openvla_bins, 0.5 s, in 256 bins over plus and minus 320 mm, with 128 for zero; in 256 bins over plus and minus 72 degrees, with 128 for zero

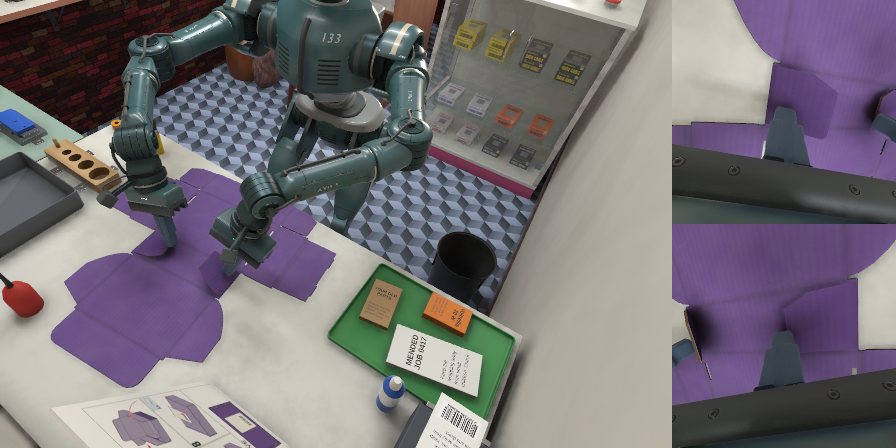R -342 32 827, 10 86 49, -90 -13 41, 0. L -211 87 791, -43 64 64, -80 -59 6, 0. Base. Camera 1495, 8 -66 -74

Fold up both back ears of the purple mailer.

116 115 123 137 118 144 1 143 125 115 119 140 111 1 128 128 128
